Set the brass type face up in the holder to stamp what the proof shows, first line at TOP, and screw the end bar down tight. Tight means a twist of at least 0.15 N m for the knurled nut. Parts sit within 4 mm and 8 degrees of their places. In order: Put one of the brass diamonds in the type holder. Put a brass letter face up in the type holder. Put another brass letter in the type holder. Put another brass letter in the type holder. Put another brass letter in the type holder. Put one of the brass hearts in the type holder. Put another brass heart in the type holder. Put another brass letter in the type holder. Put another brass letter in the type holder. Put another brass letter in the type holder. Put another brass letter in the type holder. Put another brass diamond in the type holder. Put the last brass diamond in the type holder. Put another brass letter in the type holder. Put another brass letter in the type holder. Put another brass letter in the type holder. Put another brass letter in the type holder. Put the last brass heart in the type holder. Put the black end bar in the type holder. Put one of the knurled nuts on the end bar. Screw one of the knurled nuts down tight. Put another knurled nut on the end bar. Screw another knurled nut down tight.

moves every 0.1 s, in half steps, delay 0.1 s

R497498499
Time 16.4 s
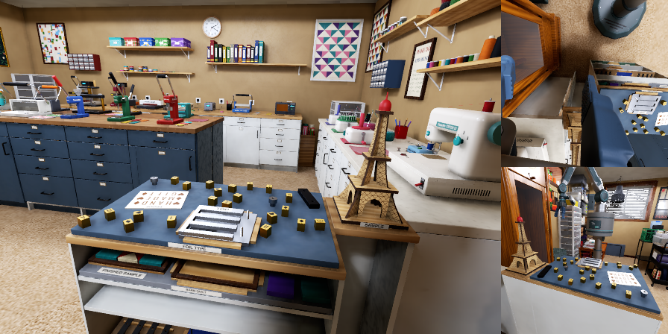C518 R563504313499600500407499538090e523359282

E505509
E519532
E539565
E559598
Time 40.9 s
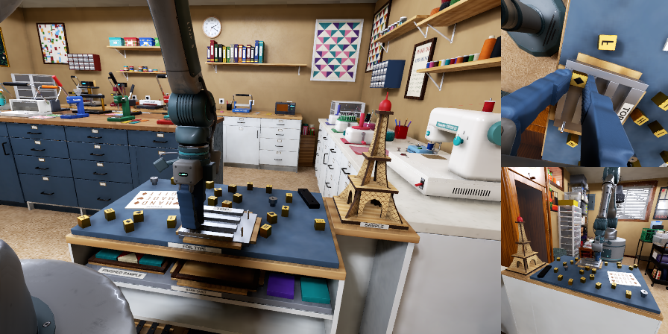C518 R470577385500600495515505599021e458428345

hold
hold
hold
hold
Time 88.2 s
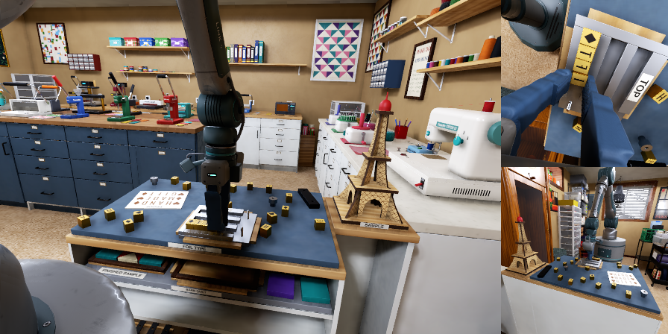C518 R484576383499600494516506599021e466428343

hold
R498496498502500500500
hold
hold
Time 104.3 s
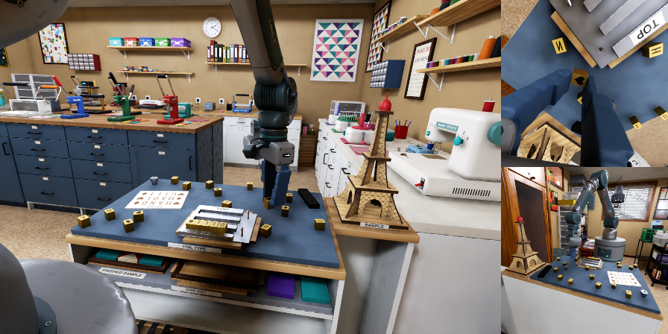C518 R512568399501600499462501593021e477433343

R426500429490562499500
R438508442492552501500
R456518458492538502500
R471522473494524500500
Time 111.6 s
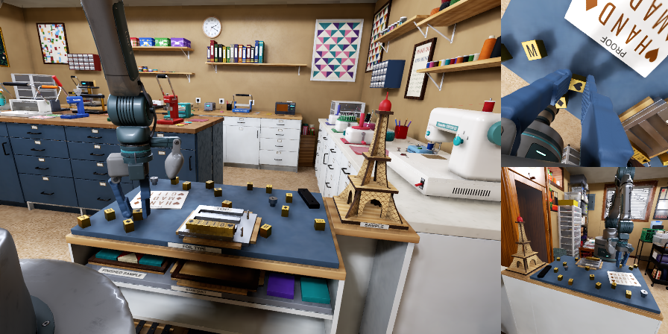C518 R434578397500600500594500533021e437430350

R518450498
R530460500
R540478501
R544496501
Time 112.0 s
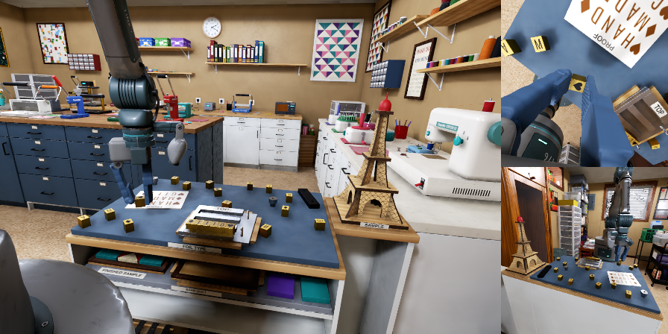C518 R438569397500600500594500533021e439425344

R536516500
R524528498
R511538498
R505540498
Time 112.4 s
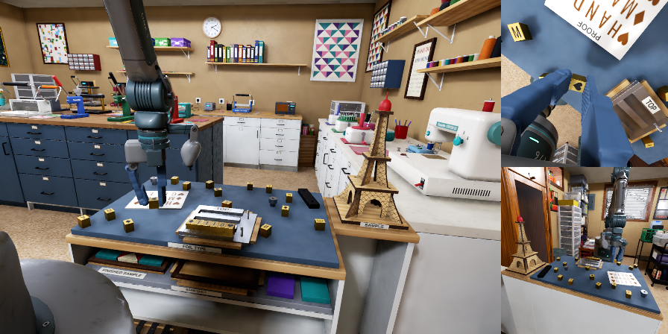C518 R445572397499600500594501533021e444427346

R501532498
R501520498
R499508497
R499504497500500500506
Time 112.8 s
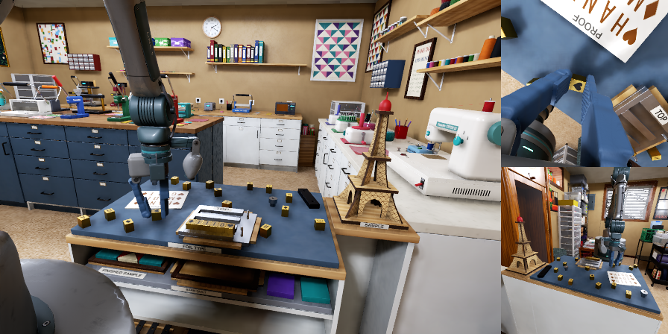C518 R446579397500600500594500533021e444431351

R501500498
hold
hold
hold
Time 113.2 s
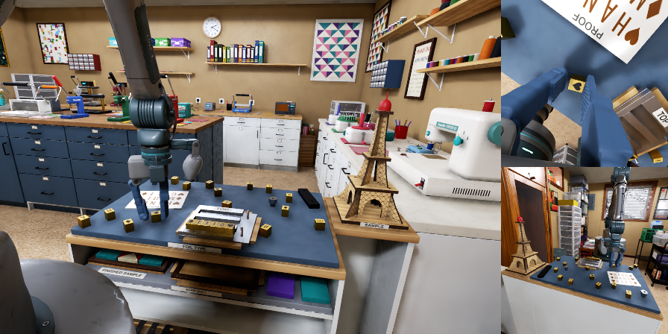C518 R446580397500600500594500533027e444431352

hold
R501486498
R503474499
R503462497
R503460497500500500503
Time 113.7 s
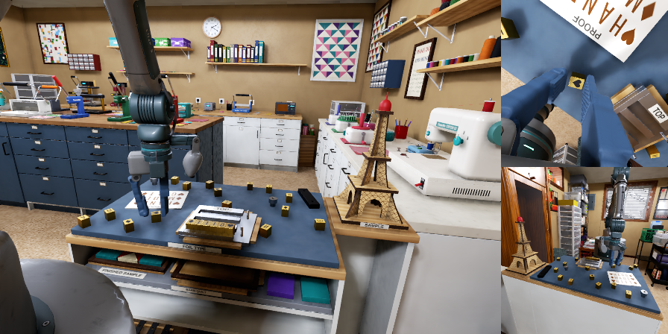C518 R446577397500600500594500533027e444430350

R503474492
R507490487
R507498487
R506496489
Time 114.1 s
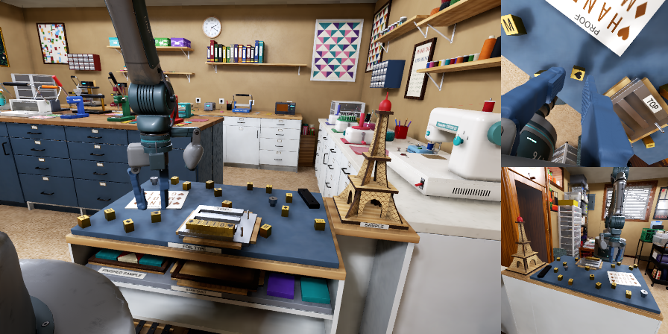C518 R447573396500600499594500533030e444427346

hold
hold
hold
R499508497
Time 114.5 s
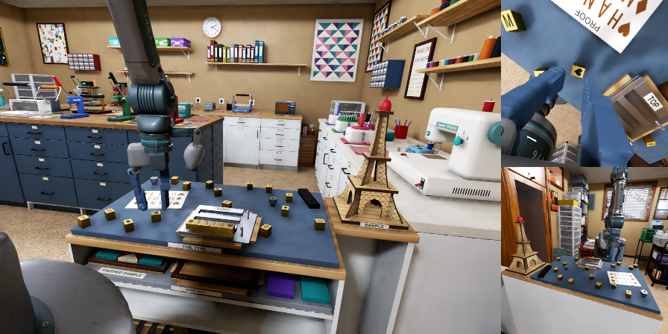C518 R447572395500600500594500533030e445426345

R499518497
R499530497
R499536497502500501496
R497526497
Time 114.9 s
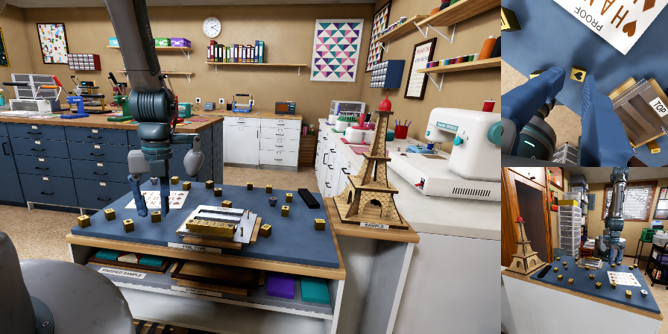C518 R447578395500600499594500533030e445428348

R495510496
hold
hold
hold
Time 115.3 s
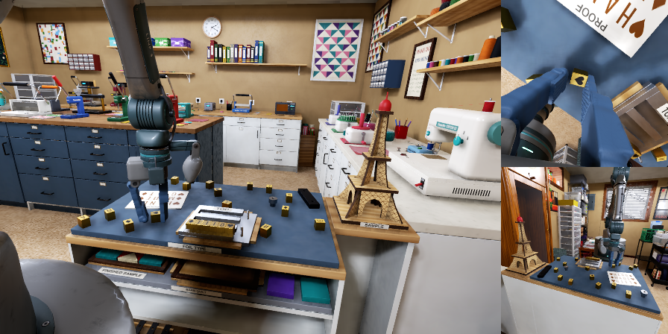C518 R446580395500600500594500533026e444431351

R501498498500500500493
hold
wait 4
R501488496
R501478496
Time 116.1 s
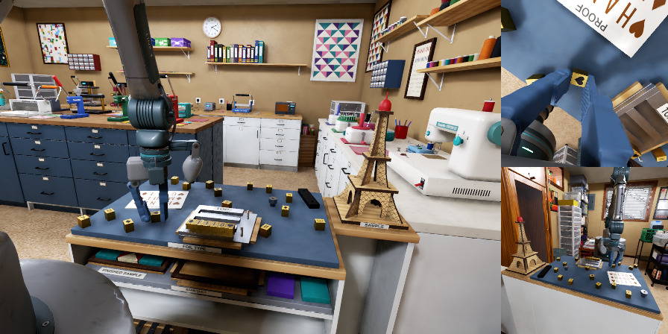C518 R446580395500600500594500533021e444431351

R501462498
R503450497500496500500
R516446497499482502500
R533452497499464502500
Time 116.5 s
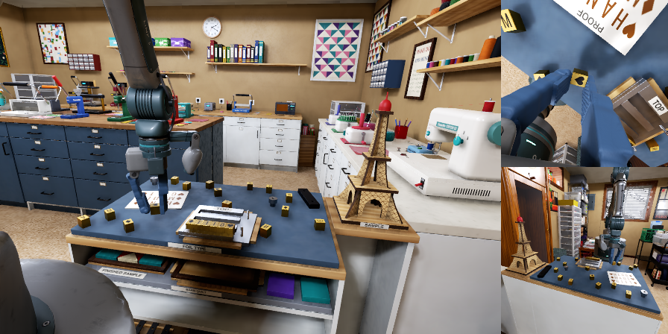C518 R446573395500600500594500534021e444426346

R553466498497442503500
R564480497495424504500
R572492498494418505500
R572498496493418505500
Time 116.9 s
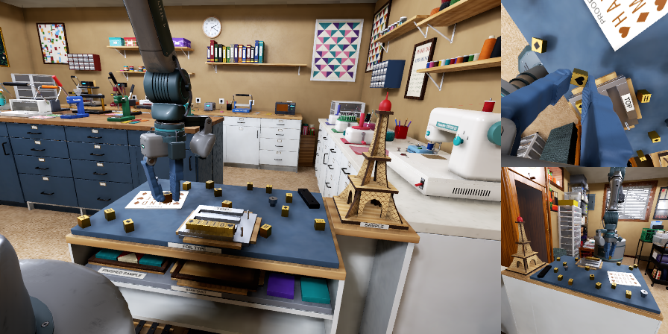C518 R456566395497600498573504568021e450424341

R563504496494426502500
R551510496496440500500
R535518496496458500500
R522518498498474499500
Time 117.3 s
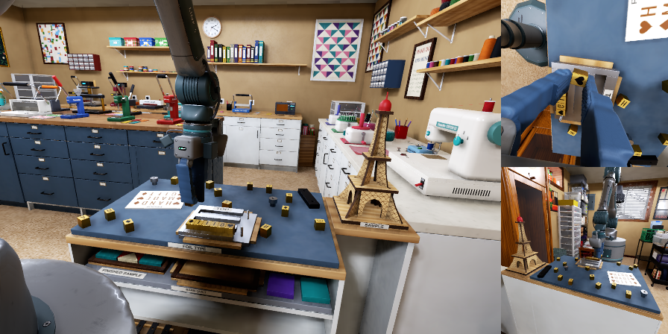C518 R469567394497600491528509596021e457427344

R510512498500488500500
R502502498500496500500
hold
R500496498
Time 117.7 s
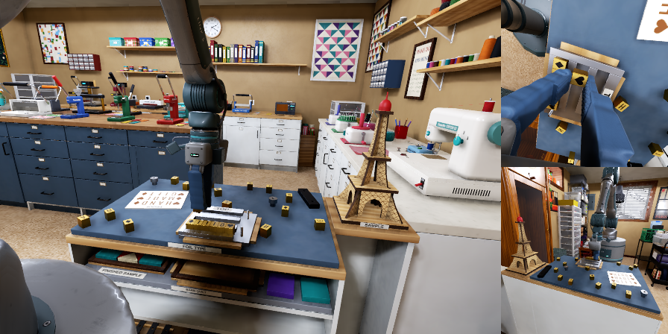C518 R472570394498599490516510598021e459429346

R500498498
R500512500
R498524500
R498522498
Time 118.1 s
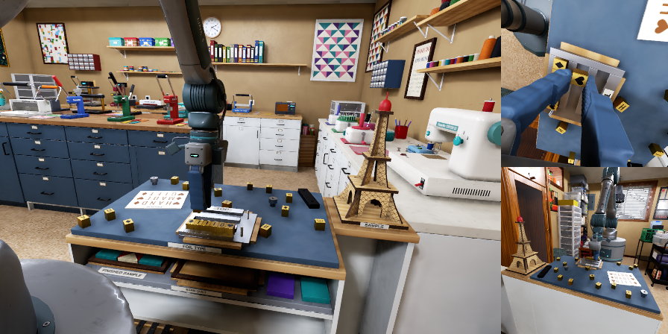C518 R472571394498599490516510598021e459429347

R498514498
R500506498502500500500
R498502500
R498502500506500499500
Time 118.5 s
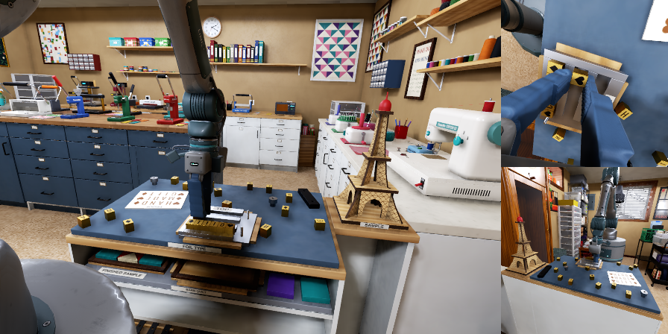C518 R472576394498599490516510598021e459432349

R496502499508500499500
R498500498
hold
hold
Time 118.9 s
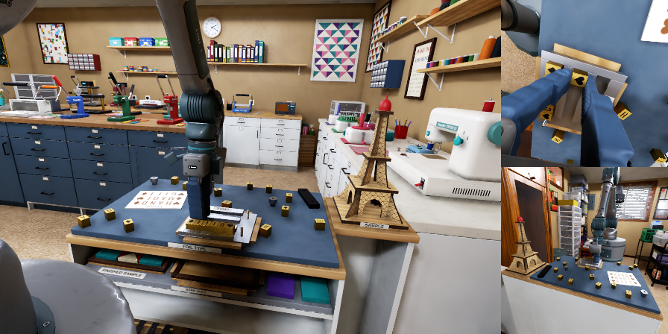C518 R472576394499600494516506599021e459431349

hold
R498498498500500500503
hold
hold
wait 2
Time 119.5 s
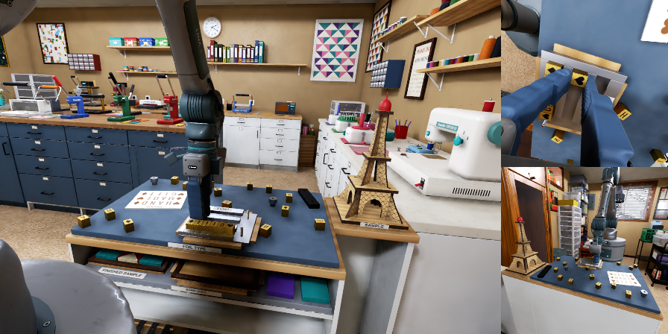C518 R472576394499600494516507599021e459431349

hold
hold
hold
hold
R502488498
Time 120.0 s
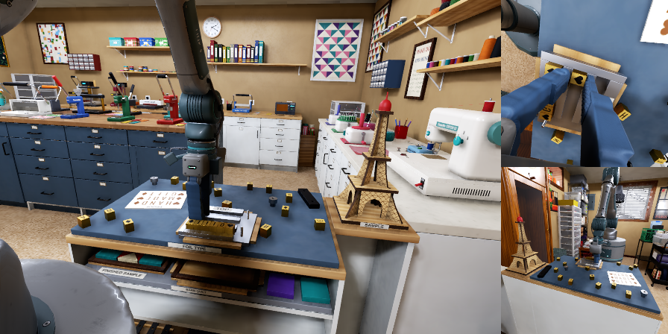C518 R471576395499600494516507599024e459431349

R500474498
R500460498
R504456499500502500505
R528470497500514500500
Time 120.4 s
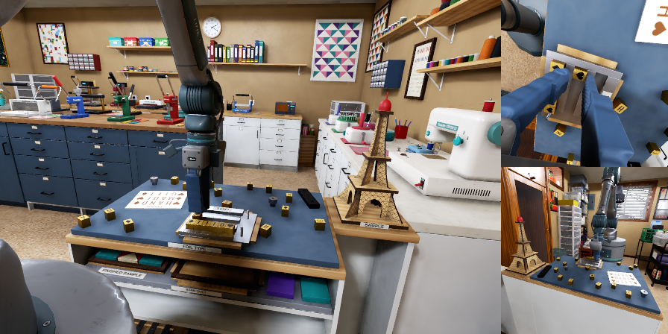C518 R472571395499600494516506598024e458429346

R556488495502530500500
R592498491502550500500
R616498491504564499500
R629496488504572499500
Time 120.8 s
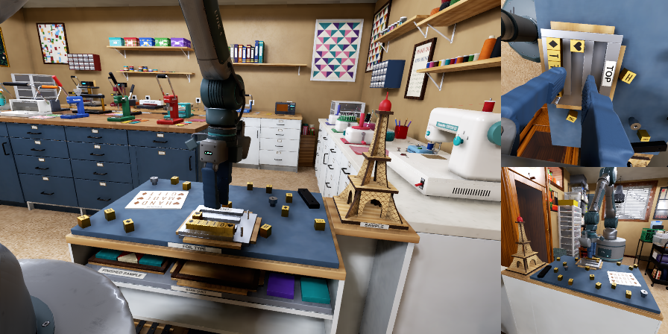C518 R486568394497600495542506590029e464428343

R630496487503572496500
R629496489502572496500
R627498490501572496500
R630500490501572496500
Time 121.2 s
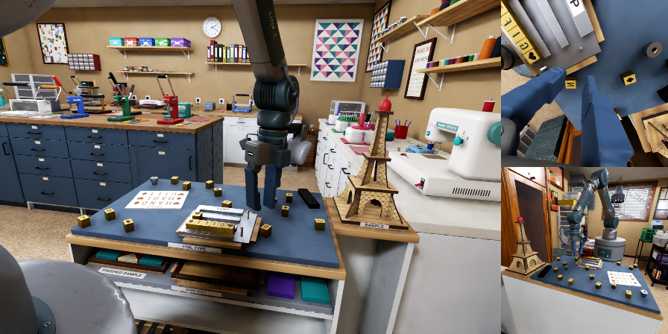C518 R514568392497600499583504556029e478431340

R624502489500570496500
R610506491500562494500
R589510493502550494500
R562514493501534496500
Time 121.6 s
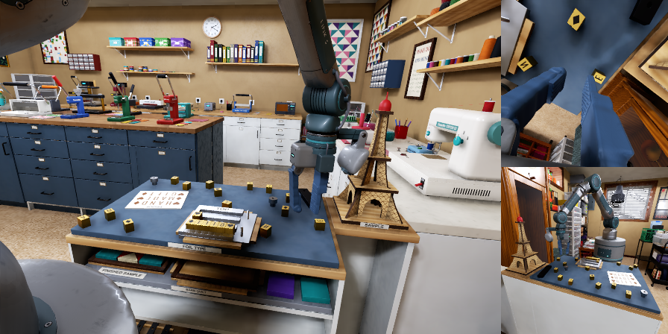C518 R539570390498600500599502511029e491438339

R538516495500522498500
R516510498
R504500500
R498496500500500498500
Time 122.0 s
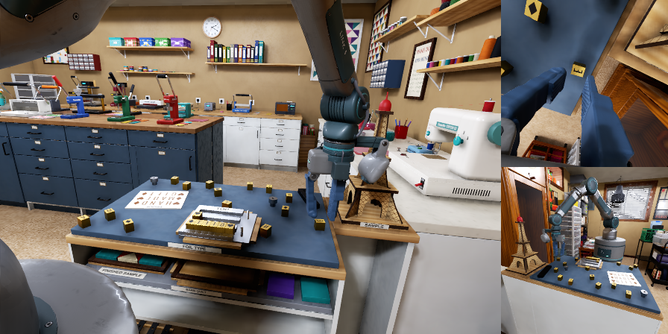C518 R547573389499600500600501497029e497443339

hold
hold
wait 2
R494496498
hold
